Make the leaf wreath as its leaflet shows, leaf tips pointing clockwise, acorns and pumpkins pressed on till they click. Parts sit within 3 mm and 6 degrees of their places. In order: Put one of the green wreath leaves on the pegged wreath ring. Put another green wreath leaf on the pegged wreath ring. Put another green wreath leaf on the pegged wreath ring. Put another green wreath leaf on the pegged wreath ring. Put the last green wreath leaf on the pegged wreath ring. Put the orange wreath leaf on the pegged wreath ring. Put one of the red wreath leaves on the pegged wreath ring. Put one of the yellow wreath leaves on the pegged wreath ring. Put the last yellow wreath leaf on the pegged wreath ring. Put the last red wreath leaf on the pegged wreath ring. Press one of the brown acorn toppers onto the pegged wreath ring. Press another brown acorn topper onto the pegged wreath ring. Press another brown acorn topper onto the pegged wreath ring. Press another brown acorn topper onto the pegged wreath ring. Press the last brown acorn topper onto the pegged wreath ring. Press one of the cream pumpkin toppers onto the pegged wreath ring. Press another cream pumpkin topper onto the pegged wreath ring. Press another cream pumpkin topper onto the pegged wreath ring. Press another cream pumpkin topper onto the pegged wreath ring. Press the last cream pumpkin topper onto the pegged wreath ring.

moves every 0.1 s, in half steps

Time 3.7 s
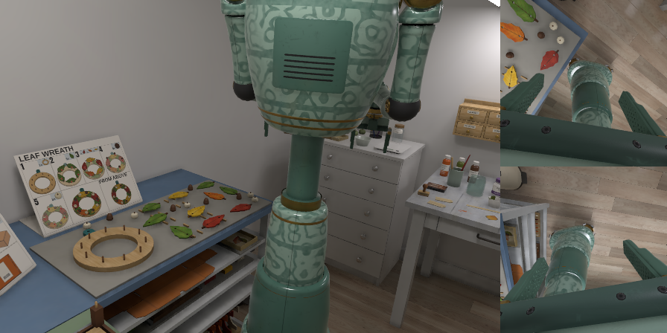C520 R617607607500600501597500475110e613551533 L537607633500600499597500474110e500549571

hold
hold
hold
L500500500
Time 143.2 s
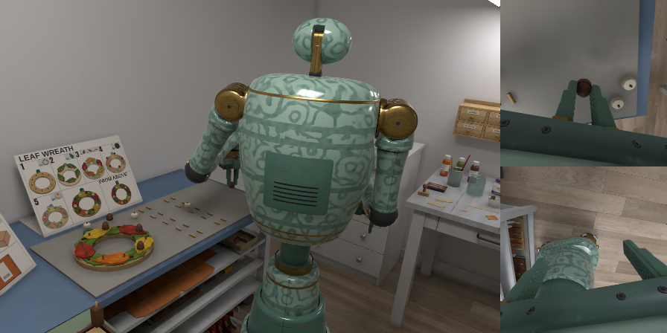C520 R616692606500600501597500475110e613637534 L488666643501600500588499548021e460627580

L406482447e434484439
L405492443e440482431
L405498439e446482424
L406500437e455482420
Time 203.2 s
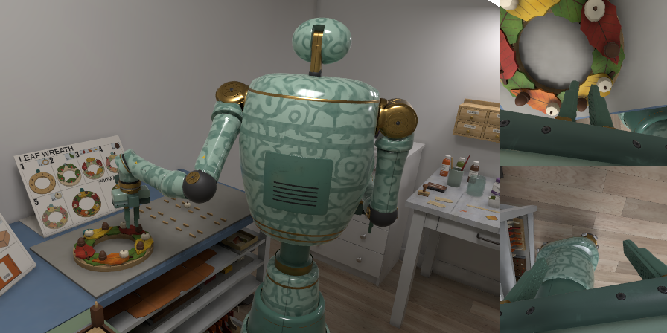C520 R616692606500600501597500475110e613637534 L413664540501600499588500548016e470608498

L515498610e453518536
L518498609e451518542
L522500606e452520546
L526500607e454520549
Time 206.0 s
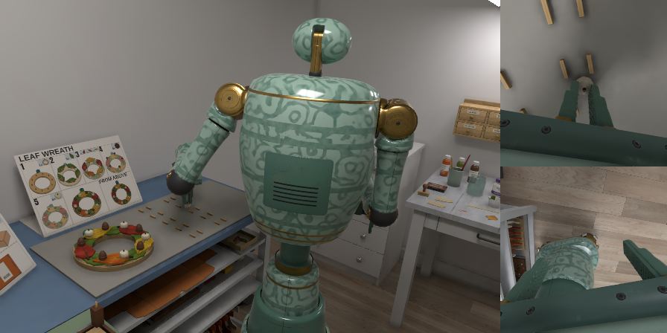C520 R616692606500600501597500475110e613637534 L445680620501600499588499548016e450626549

L500500500500500500493
hold
L500502500500500500497
hold
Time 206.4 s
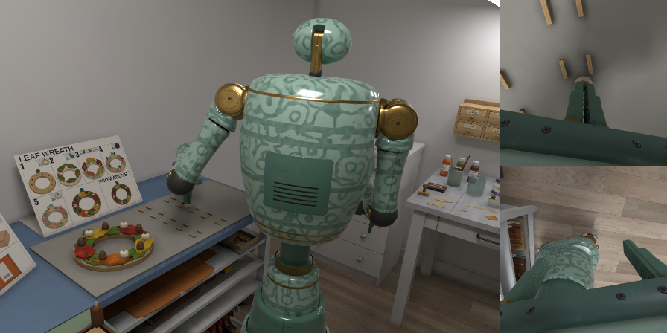C520 R616692606500600501597500475110e613637534 L445680620501600499588499548004e450626549

L498502500500500500497
hold
hold
L498480500
L497456495e491494496
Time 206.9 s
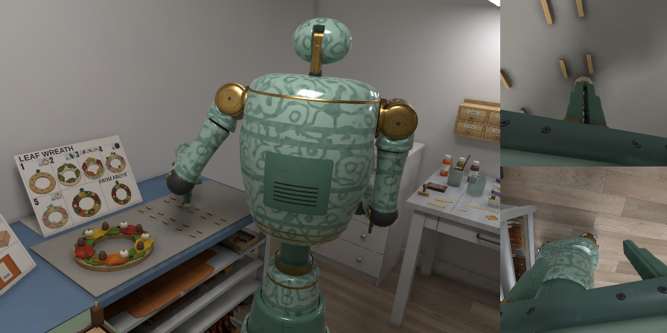C520 R616692606500600501597500475110e613637534 L445679620501600499588499548004e449626549

L488432481
L479424460
L464438436
L452460417e487472425
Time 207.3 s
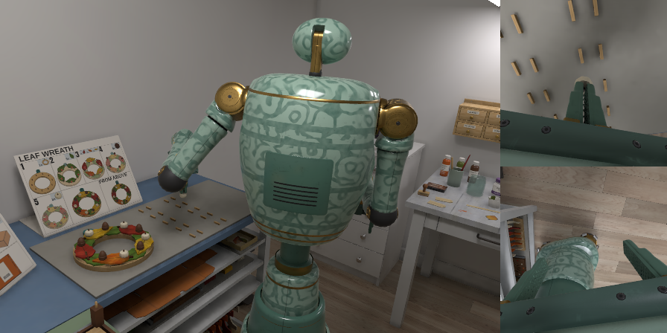C520 R616692606500600501597500475110e613637534 L440665613501600500588499548004e444621542

L444480407e511482416
L443494402e524484417
L441500402e528484422
L441500400e533486428
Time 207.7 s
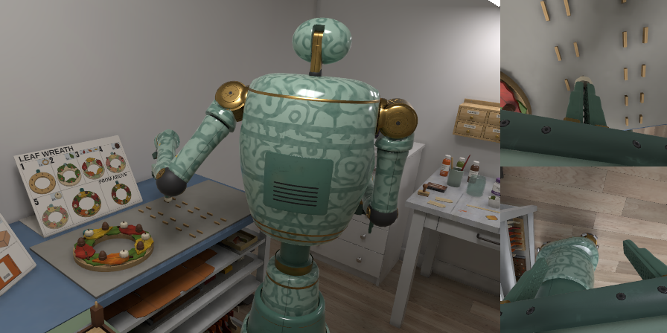C520 R616692606500600501597500475110e613637534 L429662593502600500588499548004e448617525

L443500400e535486436
L443500400e534486442
L443500402e532486450
L443500402e530486458
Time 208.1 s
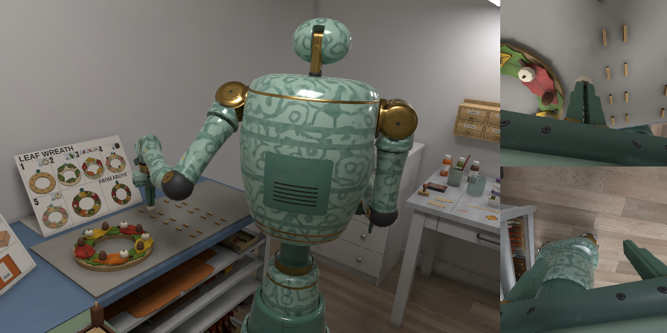C520 R616692606500600501597500475110e613637534 L417662573502600500588499548004e455614513

L443500402e527486463
L443500400e522486468
L445500403e516486475
L445500403e511486478
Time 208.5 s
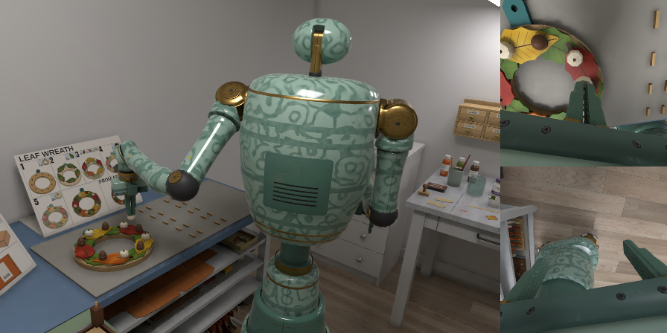C520 R616692606500600501597500475110e613637534 L405662553502600500588499548004e459611506

L445500403e506486483
L445500401e501488488
L445500403
L447504403
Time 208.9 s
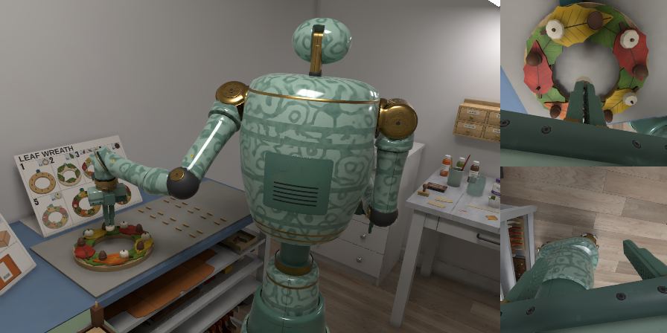C520 R616692606500600501597500475110e613637534 L394662532502600500588498548004e459608503

L448510406
L451516412e480494508
L465526438
L481534469
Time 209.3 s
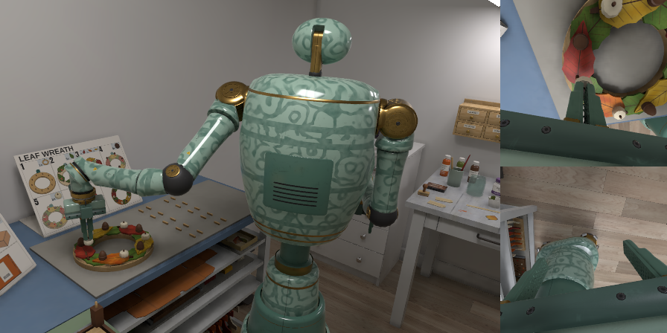C520 R616692606500600501597500475110e613637534 L384666515502600500588498548004e455606504

L493524488
hold
hold
hold
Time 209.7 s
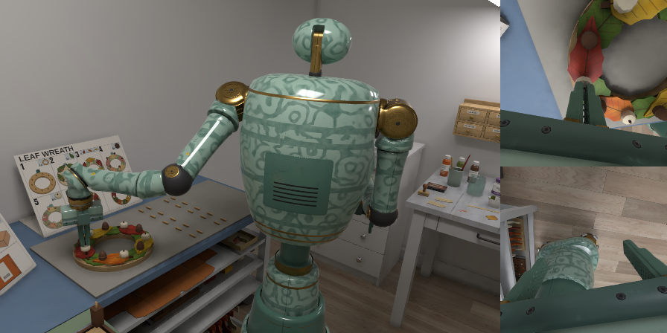C520 R616692606500600501597500475110e613637534 L383669513501600499588499548004e454607505

hold
hold
L500500502
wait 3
L500500500
L500502500
L500506500
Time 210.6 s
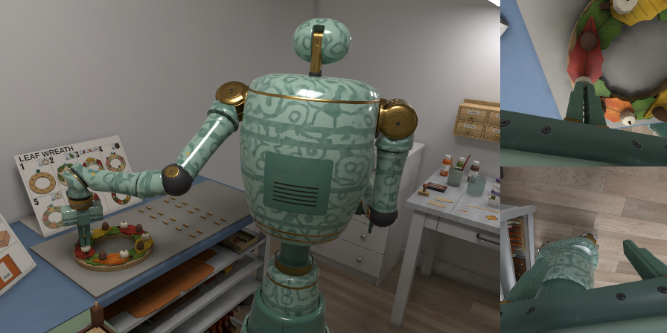C520 R616692606500600501597500475110e613637534 L383669514501600499588499548004e454607506

L500510500
L500514500
L500514500
L500510500500498502500
